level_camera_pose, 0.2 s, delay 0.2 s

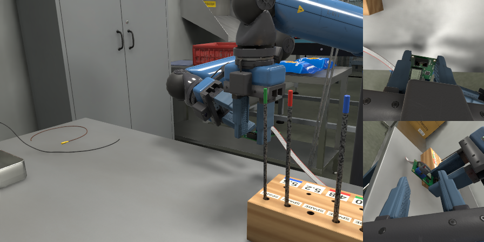R 118 186 627, 56 17 -81, -32 -86 -40, 46. L 119 194 553, 0 100 0, -66 0 75, 39. Camera 287, -1 29 96, 100 4 0
R529546407556517419468414460046 L530548388500600500434500575039

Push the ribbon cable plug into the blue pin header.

R530548406562504422493401489046 L530548388500600500434500575000
